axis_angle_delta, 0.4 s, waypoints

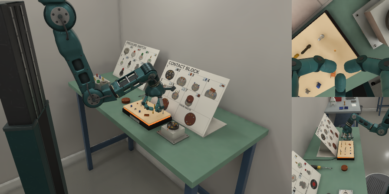R 447 115 81, 1 -1 -100, -57 -82 0, 15, tips 0 -16 136, 14 8 136, -14 8 136. Base. Camera 288 -900 650, 10 90 -43, 99 -11 -1

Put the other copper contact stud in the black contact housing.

position: -6.8 14.6 -0.3; rotation: 0.02 0.01 1.00 25.6; gripper: 1.6; thumb: 0.0 0.0 0.0; index: 0.0 0.0 0.0; middle: 0.0 0.0 0.0
base: 0.0 0.0 0.0
